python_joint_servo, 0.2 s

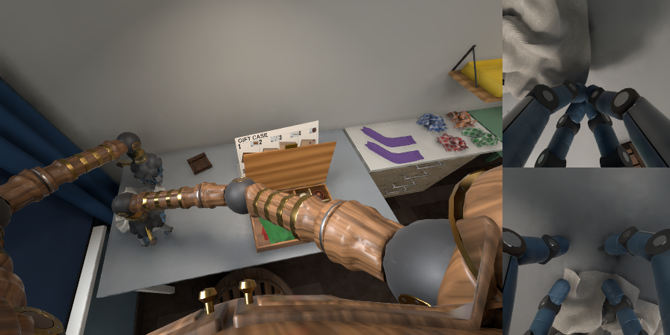R joints -29 49 -71 56 47 -81 13, 456 357 19, -1 0 -100, 37 93 -1, 61, tips 0 -40 179, 41 0 179, 0 41 179, -42 -1 179. L joints 53 71 -110 83 72 -69 -105, 695 355 73, 0 0 -100, 79 61 0, 1, tips 0 9 181, 11 1 180, -1 -11 181, -9 -1 183. Torso joints 504. Base. Camera 107 -9 936, 55 -11 -83, -19 -98 0
right.servo_j([-0.503, 0.857, -1.238, 0.979, 0.814, -1.410, 0.231])
right.gripper.move(0.061)
right.move_thumb(0.000, -0.040, 0.179)
right.move_index(0.041, 0.000, 0.179)
right.move_middle(0.000, 0.041, 0.179)
right.move_ring(-0.042, -0.001, 0.179)
left.servo_j([0.922, 1.237, -1.923, 1.452, 1.254, -1.198, -1.834])
left.gripper.move(0.001)
left.move_thumb(0.000, 0.009, 0.181)
left.move_index(0.011, 0.001, 0.180)
left.move_middle(-0.001, -0.011, 0.181)
left.move_ring(-0.009, -0.001, 0.183)
torso.move(0.504)
base.move(0.000, 0.000, 0.000)

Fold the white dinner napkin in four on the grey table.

right.servo_j([-0.513, 0.860, -1.233, 0.957, 0.822, -1.406, 0.220])
right.gripper.move(0.052)
right.move_thumb(0.000, -0.034, 0.179)
right.move_index(0.035, 0.000, 0.179)
right.move_middle(0.000, 0.036, 0.179)
right.move_ring(-0.036, 0.000, 0.179)
left.gripper.move(0.000)
left.move_thumb(0.000, -0.009, 0.170)
left.move_index(-0.014, 0.000, 0.164)
left.move_middle(0.000, 0.014, 0.165)
left.move_ring(0.020, 0.000, 0.166)
